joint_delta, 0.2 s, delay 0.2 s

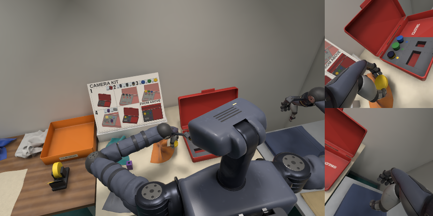R joints 88 102 -75 113 -98 67 -158, 425 -517 224, 0 0 -100, 99 -16 0, 60, tips 15 10 124, 21 84 125, 4 84 125, -13 85 122, -27 86 109. L joints 74 41 -81 119 50 -71 54, 495 65 97, -1 -1 -100, -89 46 1, 38, tips 15 -19 124, 24 -72 125, 6 -73 125, -10 -43 56, -22 -42 51. Torso joints 645. Base. Camera -234 217 977, 76 -11 -64, -20 -98 -7

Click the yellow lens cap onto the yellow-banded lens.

R500500500500501500500501t500500500i500500500m500500500r500500500l500500500 L517337490367456439589485t501482496i499509498m500509497r500500500l500500500 B500500500
